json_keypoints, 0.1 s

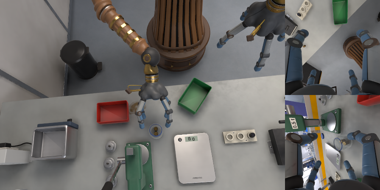R 975 -276 117, 83 -3 -56, -37 73 -58, 134, tips 0 -77 179, 77 0 179, 0 77 178, -77 0 178. L 759 110 346, 0 0 -100, 0 -100 0, 195, tips 0 110 179, 110 0 179, 0 -110 179, -110 0 179. Camera 1168 -257 1018, -33 -7 -94, 7 99 -10
{"right": {"points": [875.8, -272.4, 184.4, 1003.4, -331.8, 161.9, 946.8, -219.8, 72.5], "thumb": [0.0, -77.0, 179.1], "index": [76.8, 0.0, 178.6], "middle": [0.0, 76.6, 178.4], "ring": [-76.7, 0.0, 178.4]}, "left": {"points": [759.5, 109.8, 465.6, 759.2, 2.3, 345.4, 759.4, 217.7, 345.8], "thumb": [0.0, 109.8, 178.8], "index": [109.9, 0.0, 178.8], "middle": [0.0, -109.9, 178.8], "ring": [-109.8, 0.0, 178.8]}}

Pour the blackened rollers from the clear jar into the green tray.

{"right": {"points": [897.6, -273.1, 168.3, 1025.4, -332.7, 146.8, 969.4, -221.2, 56.6], "thumb": [0.0, -76.5, 178.4], "index": [77.1, 0.0, 178.6], "middle": [0.0, 77.0, 178.4], "ring": [-77.1, 0.0, 178.4]}, "left": {"points": [759.2, 109.9, 465.6, 759.0, 2.3, 345.5, 759.2, 217.7, 345.7]}}
